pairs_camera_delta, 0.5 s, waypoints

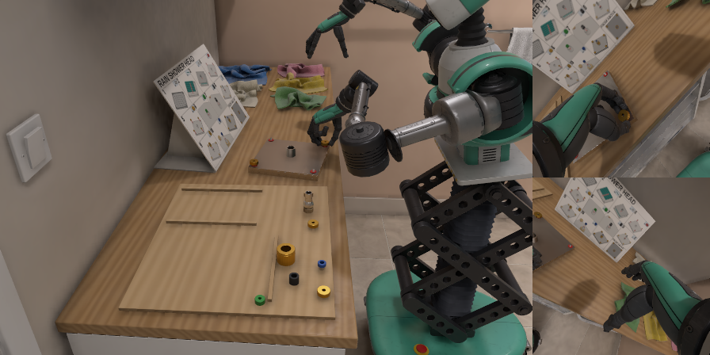R 201 -403 1496, 3 87 49, -99 -2 10, 96, tips 15 -12 123, 21 106 124, 4 106 125, -13 107 122, -28 104 102. L 181 -110 1391, 3 87 49, 92 16 -35, 22, tips 16 -30 123, 24 -66 125, 6 -66 125, -10 -40 64, -21 -39 58. Base. Camera 625, -3 -87 -49

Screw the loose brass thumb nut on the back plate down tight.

R: position x=+0 y=+0 z=+0 | L: position x=-1 y=+1 z=+0 grip=+7 thumb thumb_x=-1 thumb_y=+5 thumb_z=+1 index index_x=+0 index_y=-2 index_z=+0 middle middle_x=+0 middle_y=-2 middle_z=+0 ring ring_x=+0 ring_y=+1 ring_z=+1 little little_x=+0 little_y=+0 little_z=+2 | base forward=+0 left=+0 turn_left=+0.0
